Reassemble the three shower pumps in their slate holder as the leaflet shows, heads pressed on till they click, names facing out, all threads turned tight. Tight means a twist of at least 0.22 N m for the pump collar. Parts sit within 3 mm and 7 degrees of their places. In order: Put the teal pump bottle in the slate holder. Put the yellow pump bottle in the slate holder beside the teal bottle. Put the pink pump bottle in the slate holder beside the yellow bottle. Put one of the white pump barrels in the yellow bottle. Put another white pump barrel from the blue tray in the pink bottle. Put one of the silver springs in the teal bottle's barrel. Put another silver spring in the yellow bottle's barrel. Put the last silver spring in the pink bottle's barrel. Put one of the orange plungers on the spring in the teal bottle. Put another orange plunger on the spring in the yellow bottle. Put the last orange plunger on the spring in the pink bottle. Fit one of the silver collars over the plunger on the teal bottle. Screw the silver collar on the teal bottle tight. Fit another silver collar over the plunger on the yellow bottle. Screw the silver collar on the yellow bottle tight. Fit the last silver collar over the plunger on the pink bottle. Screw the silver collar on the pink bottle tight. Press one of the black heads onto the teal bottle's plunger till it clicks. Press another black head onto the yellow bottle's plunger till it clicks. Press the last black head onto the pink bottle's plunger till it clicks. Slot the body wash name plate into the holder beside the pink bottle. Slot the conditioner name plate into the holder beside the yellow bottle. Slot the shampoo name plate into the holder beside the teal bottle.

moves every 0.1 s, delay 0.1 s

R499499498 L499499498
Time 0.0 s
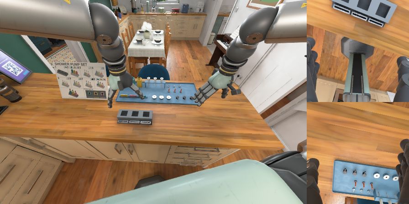C548 R568593343501600499402501478126t500425645i523574647m500574647r477574647e613501286 L463590337500600500597500522126t500576645i523426647m500426647r477426647e411496285

B500502499
B501507497
B503515493
B505522490
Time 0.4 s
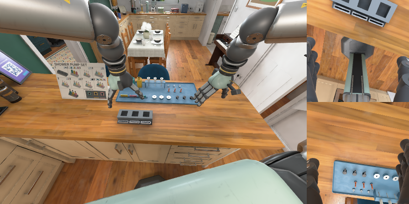C548 R568593343500600499402500478126t500425645i523574647m500574647r477574647e612501287 L462590337499600499597501522126t500576645i523426647m500426647r477426647e411496285

L495500499 B506530487
B507537484
B509543481
B510548479
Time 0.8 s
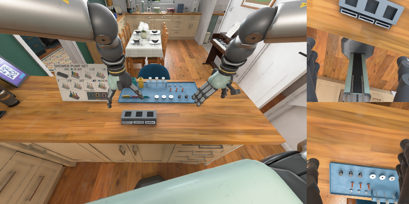C548 R567593343501600499402500478126t500425645i523574647m500574647r477574647e614501288 L462590337500600499597501523126t500576645i523426647m500426647r477426647e412496284

B511553476
B512558473
B514562472
B514566471
